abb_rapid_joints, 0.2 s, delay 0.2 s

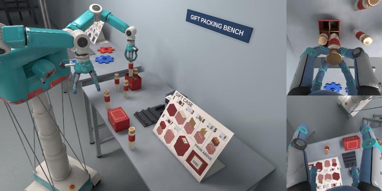R joints 124 31 -104 76 -49 79 148, 468 -37 416, 0 0 -100, 0 100 0, 126, tips 0 -73 123, 72 0 123, 0 72 123, -72 0 123. L joints 48 114 -72 97 -70 67 -81, 298 636 254, 0 1 -100, 26 -96 -1, 29, tips 0 20 123, 21 0 122, 0 -22 123, -21 0 123. Torso joints 605. Base. Camera 1082 -638 916, -38 74 -56, 88 48 4
T_ROB_R: MoveAbsJ [123.7,31.1,-103.5,75.6,-48.5,79.3,148.4], vmax, fine, tool0;
T_ROB_R: g_MoveTo 126.1;
T_ROB_R: Set_thumb [0.0,-72.6,123.2];
T_ROB_R: Set_index [72.4,0.0,123.3];
T_ROB_R: Set_middle [0.0,72.4,123.3];
T_ROB_R: Set_ring [-72.4,0.0,123.3];
T_ROB_L: MoveAbsJ [47.5,113.8,-71.6,97.3,-70.0,66.7,-81.1], vmax, fine, tool0;
T_ROB_L: g_MoveTo 28.8;
T_ROB_L: Set_thumb [0.0,20.4,123.3];
T_ROB_L: Set_index [21.2,0.0,122.4];
T_ROB_L: Set_middle [0.0,-21.8,123.3];
T_ROB_L: Set_ring [-21.1,0.0,123.3];
Set_torso [604.8];
Set_base [0.0,0.0,0.0];

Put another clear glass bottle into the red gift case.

T_ROB_R: MoveAbsJ [123.7,31.2,-103.5,75.7,-48.5,79.3,148.5], vmax, fine, tool0;
T_ROB_R: Set_thumb [0.0,-72.5,123.2];
T_ROB_L: MoveAbsJ [47.0,113.2,-71.8,97.6,-70.5,65.7,-80.4], vmax, fine, tool0;
T_ROB_L: g_MoveTo 13.6;
T_ROB_L: Set_thumb [0.0,7.7,117.6];
T_ROB_L: Set_index [5.2,1.0,114.6];
T_ROB_L: Set_middle [-3.0,-4.7,115.3];
T_ROB_L: Set_ring [-3.1,1.0,115.1];
Set_base [-0.3,0.0,0.0];
